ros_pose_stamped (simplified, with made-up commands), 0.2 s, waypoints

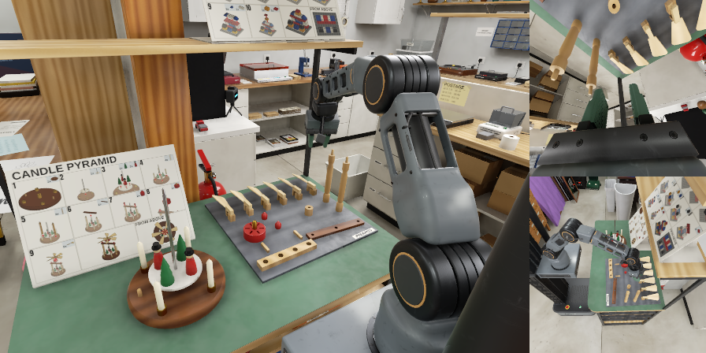R 632 -201 265, 30 -15 -94, 45 89 0, 36. Base. Camera -103 389 622, 78 -42 -47, -47 -88 2
pose: {position: {x: 0.6320, y: -0.2010, z: 0.2654}, orientation: {x: 0.230, y: 0.958, z: -0.039, w: 0.166}}
gripper: {position: 0.0361}
base: {forward: 0.0000, left: 0.0000, turn_left: 0.000}

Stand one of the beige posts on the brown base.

pose: {position: {x: 0.6404, y: -0.2553, z: 0.2623}, orientation: {x: 0.230, y: 0.958, z: -0.040, w: 0.168}}
